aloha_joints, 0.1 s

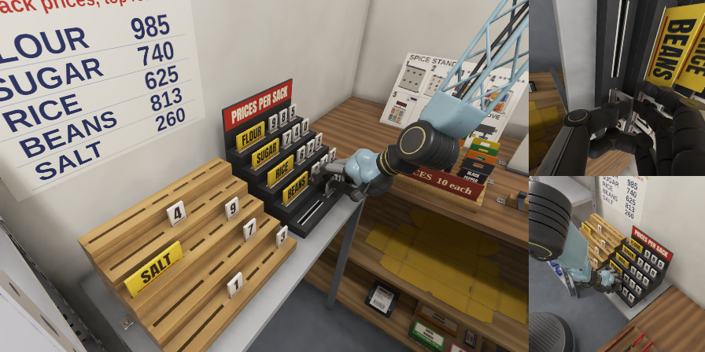R joints 79 61 27 128 -5 -37 -52, 494 -438 868, 57 -29 -77, 77 -14 62, 0, tips 0 9 163, 30 51 178, 0 29 179, -30 -25 119. Torso joints 658. Camera 456 196 1364, 29 -74 -61, -93 -37 1
[1.372, 1.070, 0.478, 2.231, -0.083, -0.639, -0.915, 0.00, 0.000, 0.009, 0.163, 0.030, 0.051, 0.178, 0.000, 0.029, 0.179, -0.030, -0.025, 0.119, 0.658]

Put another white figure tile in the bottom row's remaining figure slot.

[1.444, 1.095, 0.519, 2.197, -0.150, -0.543, -0.876, 0.00, 0.000, 0.010, 0.161, 0.030, 0.051, 0.178, 0.000, 0.025, 0.178, -0.030, -0.025, 0.119, 0.658]
